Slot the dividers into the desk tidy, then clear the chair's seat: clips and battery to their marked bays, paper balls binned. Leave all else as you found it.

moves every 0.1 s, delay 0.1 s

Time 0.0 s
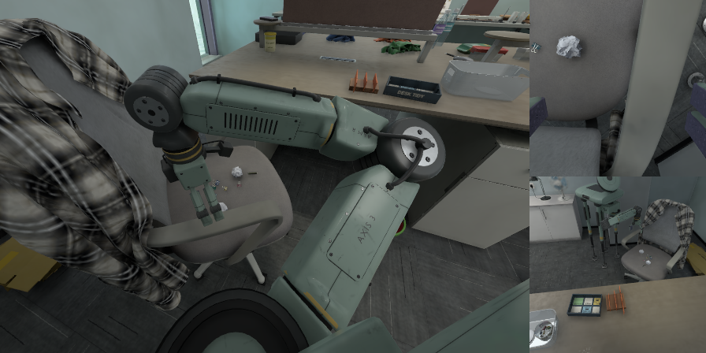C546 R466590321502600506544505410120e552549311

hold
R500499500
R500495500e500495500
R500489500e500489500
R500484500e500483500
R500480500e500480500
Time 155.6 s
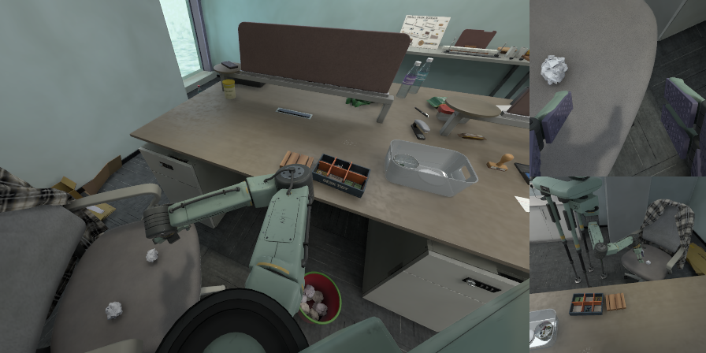C546 R410666336470589534574500567084e516595334

R449525488501489502500
R451524489501490502500
R455523490501491502500
R466517493501493502500
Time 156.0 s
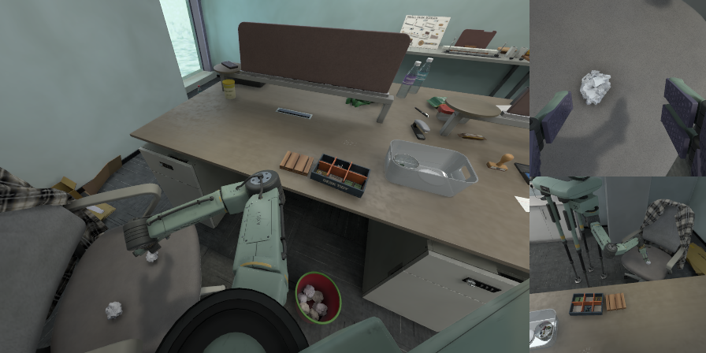C546 R387678331463588529562500579084e497602335

R478510495501495501500
R489504498
hold
hold
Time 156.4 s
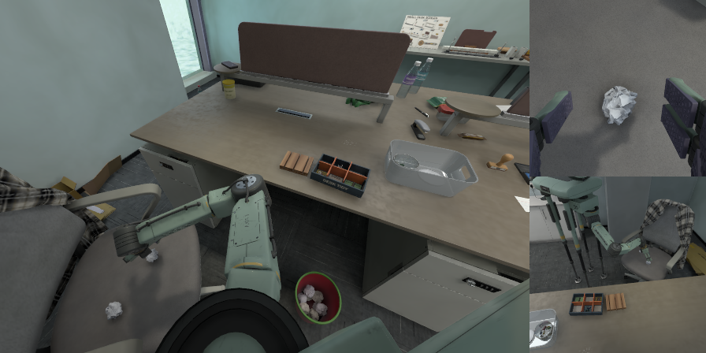C546 R383679330461588529559500580084e492604334

hold
hold
hold
R500506500500500500496
R500513500
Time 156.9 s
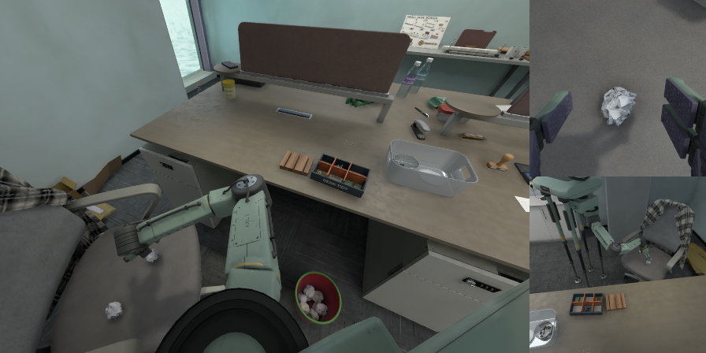C546 R383680330461588529560500580084e492604334

R499521501
R499526501
R500529500
R500527499
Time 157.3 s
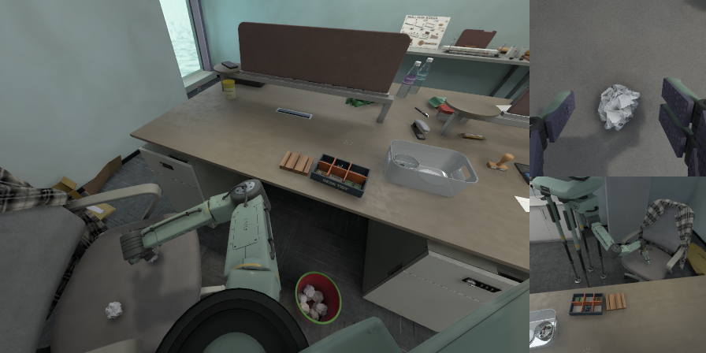C546 R383690330461588529559500580080e491610333

R500522500
R500514500
R500506500
hold
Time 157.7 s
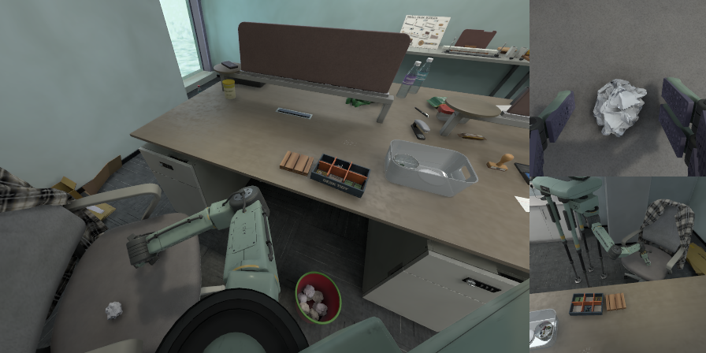C546 R383697330461588529559500580080e490613331

hold
R500500500500500500460
R500500500500500500460
R500500500500500500460
R500500500500500500460
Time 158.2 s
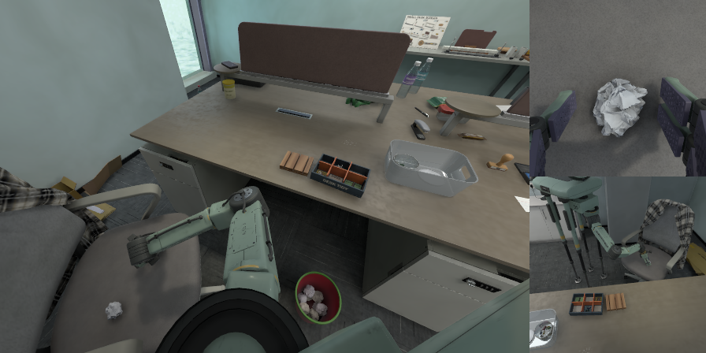C546 R383697330461588529559500580070e490613331

R500500500500500500460
hold
hold
hold
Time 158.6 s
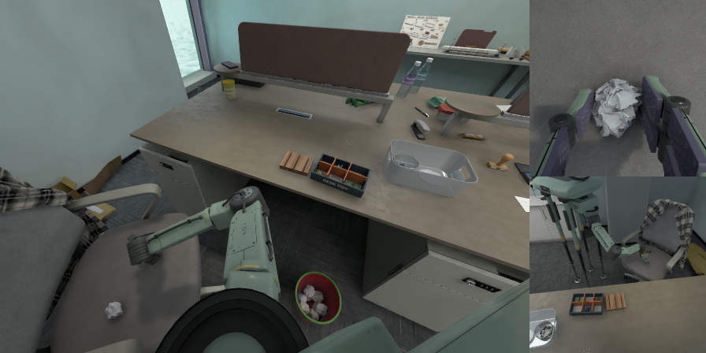C546 R383697330461588529559500580037e490613331

hold
R500500500500500500497
hold
hold
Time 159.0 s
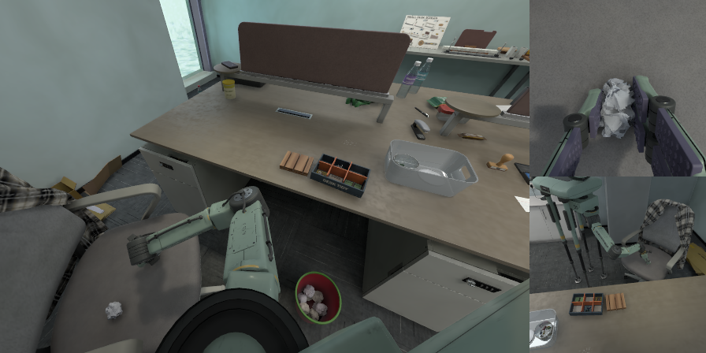C546 R383697330461588529559500580026e490613331

R500494500
R501486500
R502475500
R504468500
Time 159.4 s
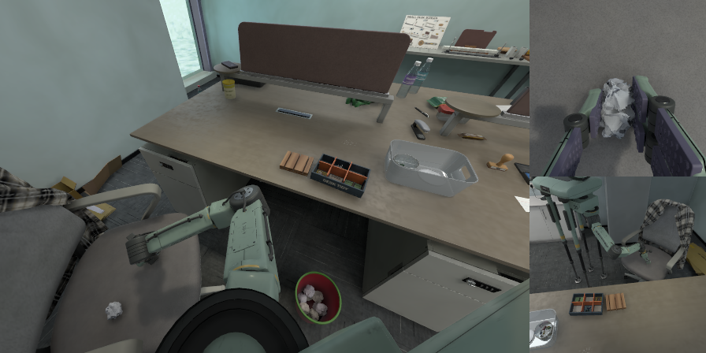C546 R383691330461587529559500580026e491610332

R514471501500503500500
R527478501499505499500
R541488501499507499500
R550495502499508499500
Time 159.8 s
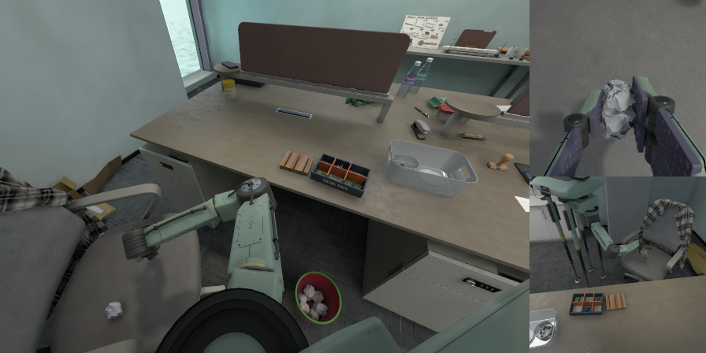C546 R391682330463588530563500578026e501605334

R556499502498509499500
R557499503498510498500
R554501502499510498500
R554503503499510498500
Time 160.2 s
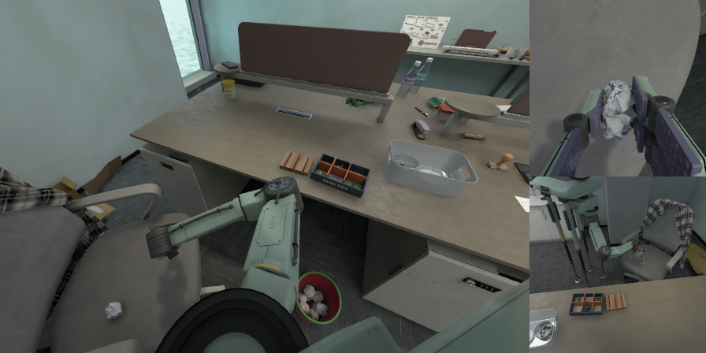C546 R414681331468589533573500568026e521603331

R550510508499510499500
R545519512499510499500
R541529516500511499500e531511480
R539534518500512500500
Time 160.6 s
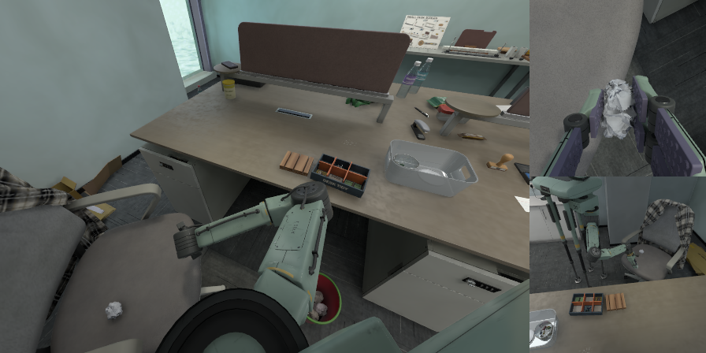C546 R436689336475590537583500555026e537605323

R538536517500512500500
R538536515500511499500
R538537510500511499500
R538537504499511500500
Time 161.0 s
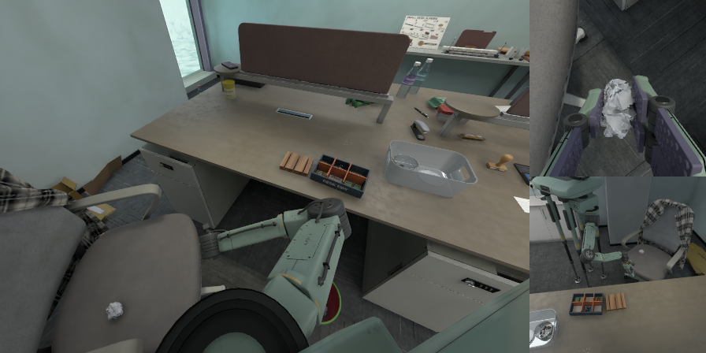C546 R452705342482590540591500541026e545611315

R538537496499511500500e519519474
R539537490499510499500e518520471
R538538487499510499500e517519471
R538538487500510500500
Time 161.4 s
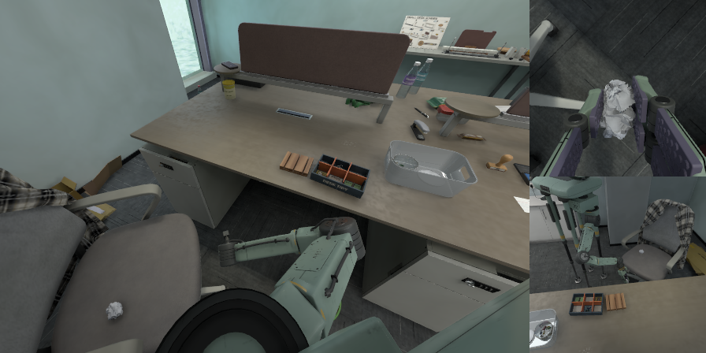C546 R467718340488590541596500528026e553619304

R537537487500510500500
R535534487499510500500
R526525491499507500500
R516516494500504499500
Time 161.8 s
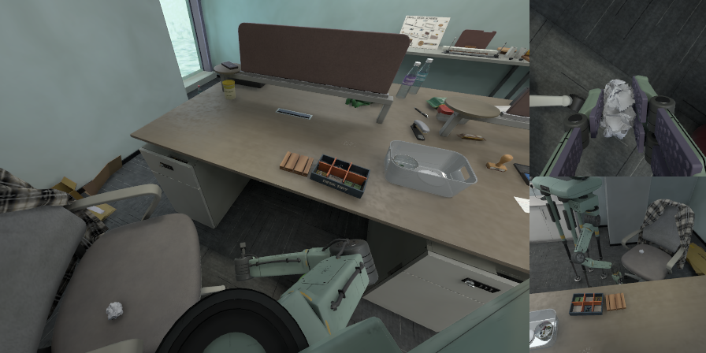C546 R481733334493591542599501514026e557624294

R508507497500502499500
R503502499
hold
hold
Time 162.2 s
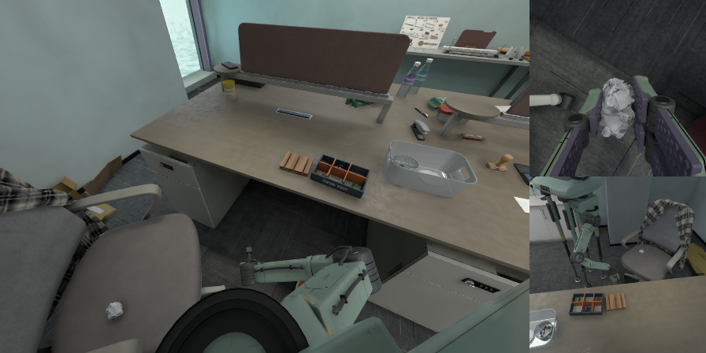C546 R485736333495591542599500512026e557625293

B499501497
B497503487
B494507472
B491511457
B488514445
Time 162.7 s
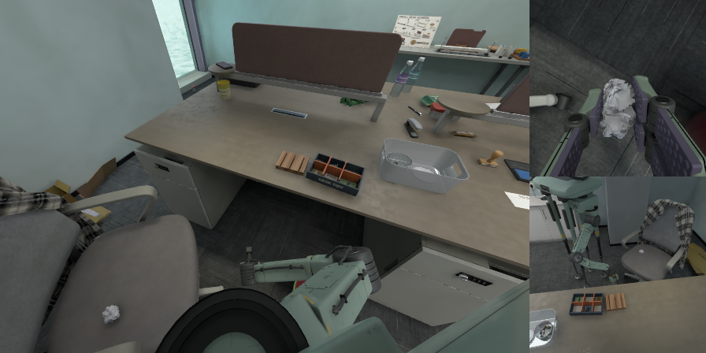C546 R484736333495591542599500512026e557625293

B486517437
B485518430
B484519428
B484519426
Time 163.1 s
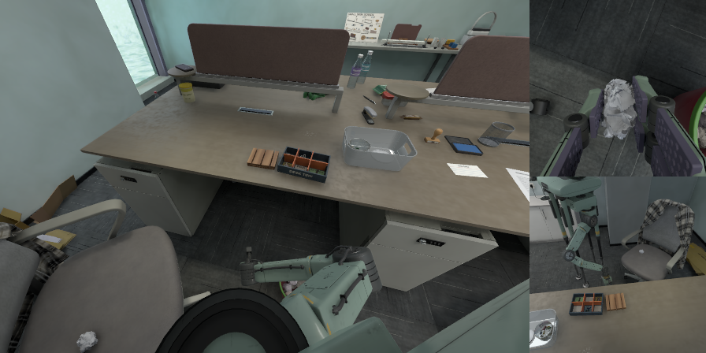C546 R485736333495591542599500512026e560625290

B485518431
B487516438
B489513449
B492510460
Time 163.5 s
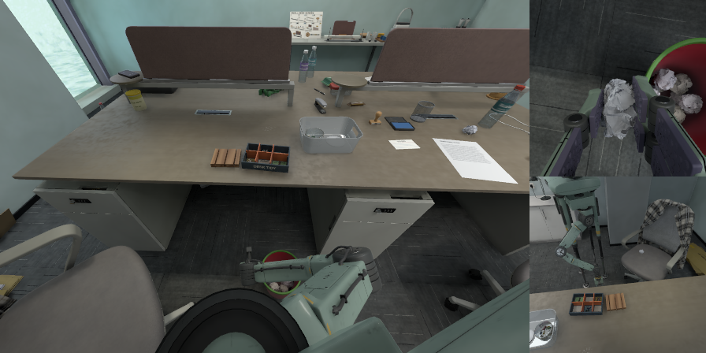C546 R485736333495591542599500512026e558625293

B495507475
B498503489
hold
hold
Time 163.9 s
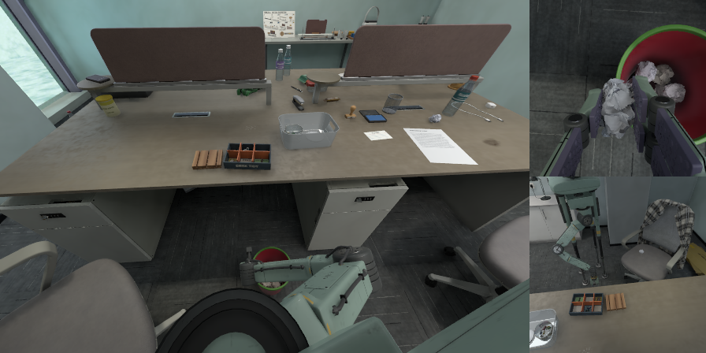C546 R485736333495591542599500512026e558625293

hold
hold
R506503503500502500500
R514507506499505500500
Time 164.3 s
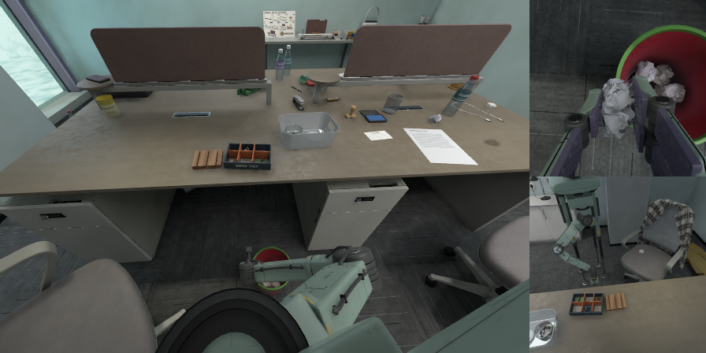C546 R485737334496591542599500511026e558625292

R527512511498509500500
R536516515498511500500
R541519517498513500500e505501492
R541519516497513500500e503503492
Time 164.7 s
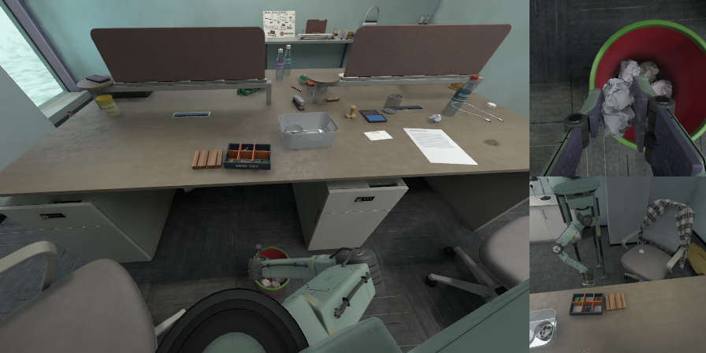C546 R499743339502592540600500496026e559625290

R531514513498510500500
R520509508499506500500e501505492
R509505503500503500500e501505492
R503501501500501500500e501503496
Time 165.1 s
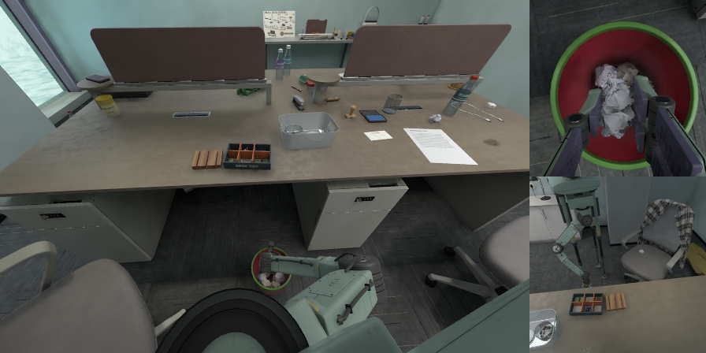C546 R508748343505593537599500485026e560627287

hold
hold
R501508500
R502518500
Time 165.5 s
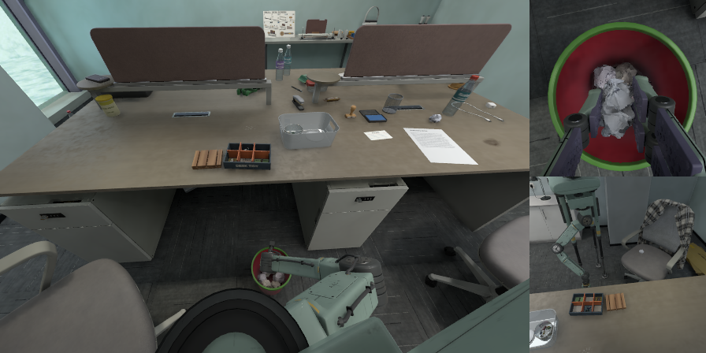C546 R509748343505593537599500485026e560627287

R503532500500501500500e485524490
R503542500e479533484
R503546500500501500500e475533488
R503546500e472533489
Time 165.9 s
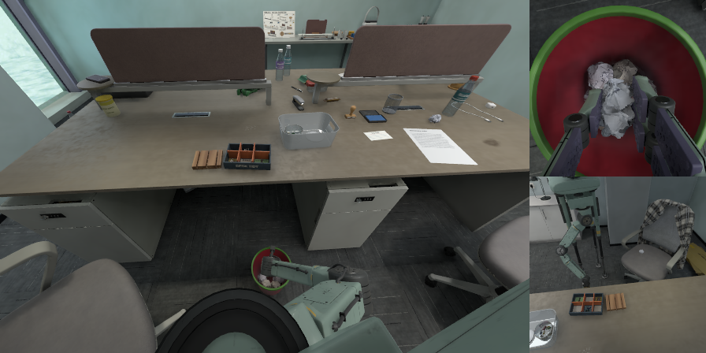C546 R510767344506593537599500484026e551639283

R501542500e470531487
R500540499e468528491
R500537500
R500535500
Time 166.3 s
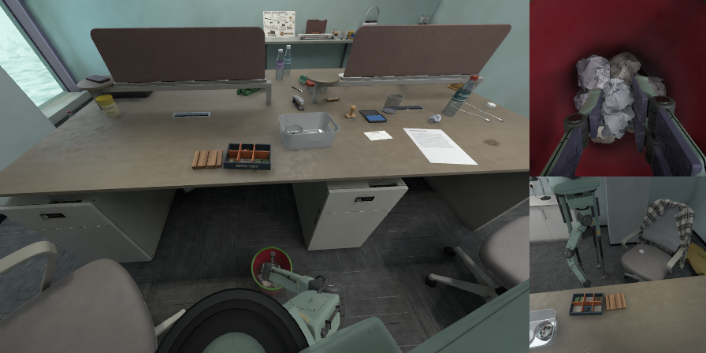C546 R510782344506593537599500484026e538650280

R500526500
R500517499
R500507500
hold
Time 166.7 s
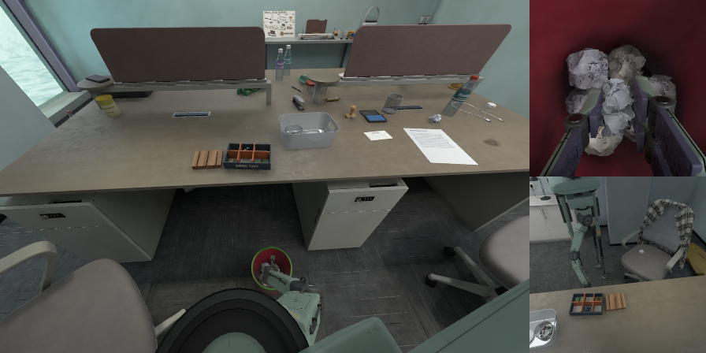C546 R510790343506593537599500484026e529655281

R500500500
hold
R500500500500500500522
hold
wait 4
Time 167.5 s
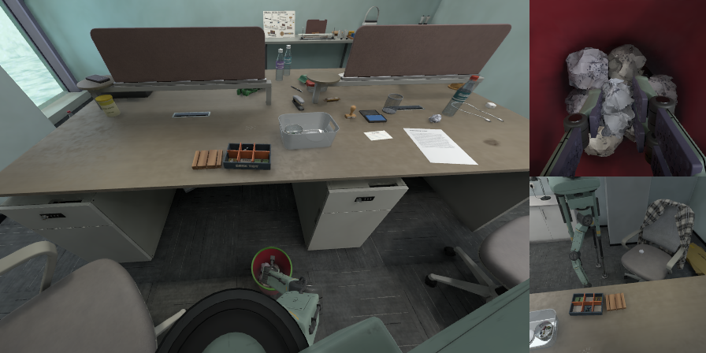C546 R510790343506593537599500484030e529655281

hold
hold
hold
hold
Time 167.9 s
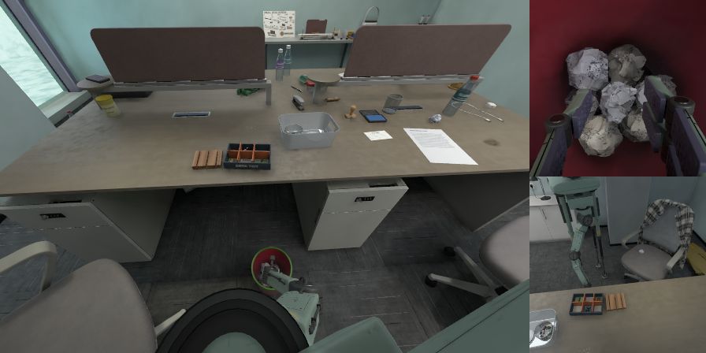C546 R510790343506593537599500484048e529655281

hold
hold
R500493500
R500485500
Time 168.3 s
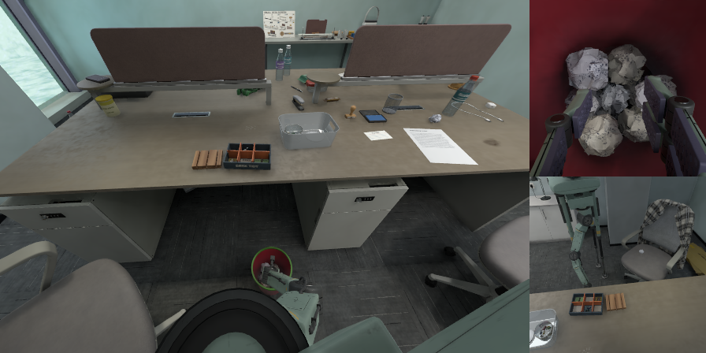C546 R510789343506593537599500484048e530654281

R500473500
R500464500
R501458500e537478496
R499456500e534477497
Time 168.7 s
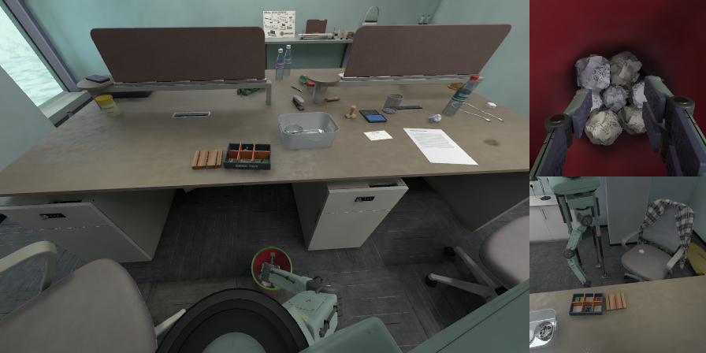C546 R510775343506593537599500484048e544647280

R491456500500497500500e528477501
R481460499500494500500e520479506
R469463499500490500500e513482511
R459465499500486500535e506485516
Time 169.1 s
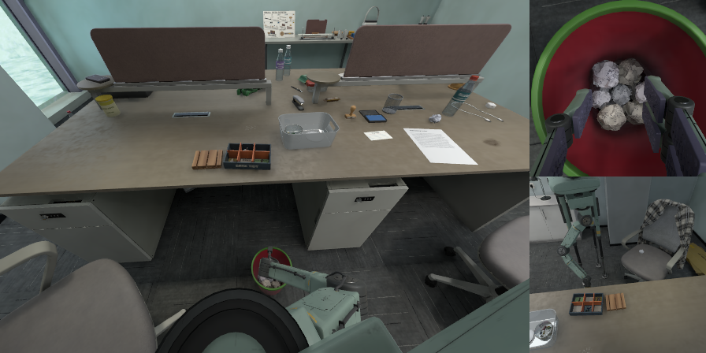C546 R503757343503593538600500491048e554638281

R454466498500485500500e501487519
R452465498500484500500e498488521
R452466498501484500500
R452466499502484500500
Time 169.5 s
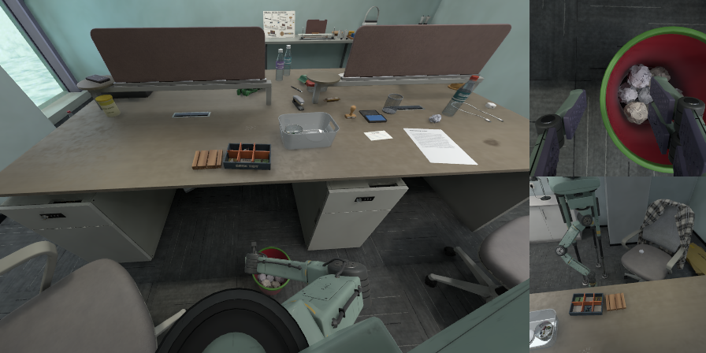C546 R484743342495592538599499514068e553633289

R453467498502485500500
R452467498502485500500e489491524
R454467498502485500500e487492523
R454467498502485500500e485492523
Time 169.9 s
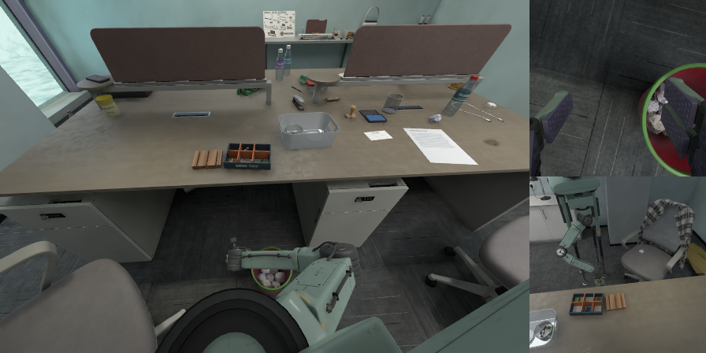C546 R461727341486591539592498538083e549629300

R454467496503485500500e483491524
R455468493503485499500e481492524
R454468487502484499500e479492523
R457471481501485500500
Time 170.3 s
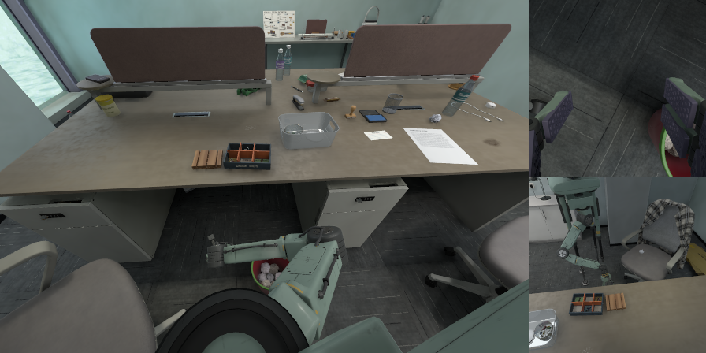C546 R442713337478590538582495558083e541625310

R458471476501485500500
R460472473500485500500
R462472470500484500500e476494517
R463471469501484500500e475495516
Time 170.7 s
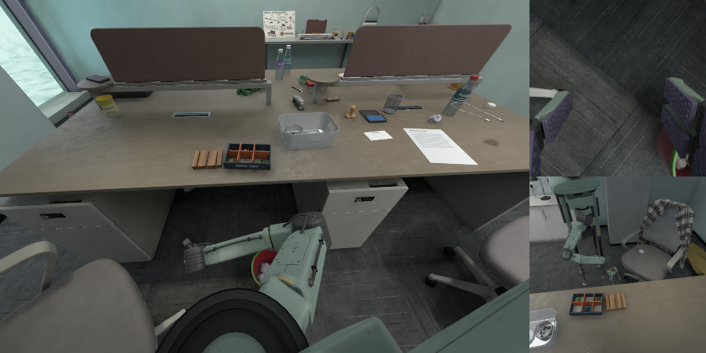C546 R428703327472590534569495572083e531622318

R464471465501484499500e472496516
R465471464500485499500
R468472463500485500500
R469471461500484500500
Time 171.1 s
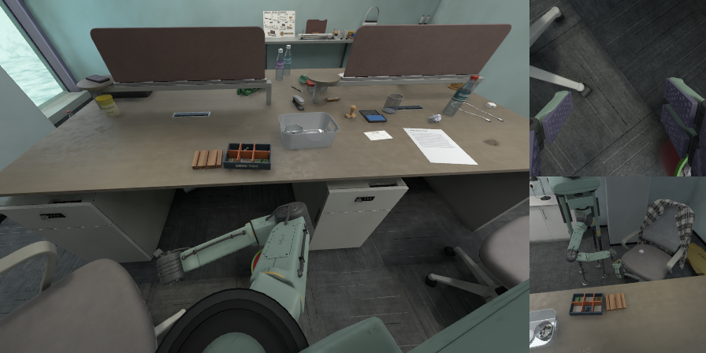C546 R413690312466590527551493586083e518620325

R472473460501485500500e466496510
R473476459500485500500e464499507
R471483457499485500500e460502504
R468490455499485499500e455503503
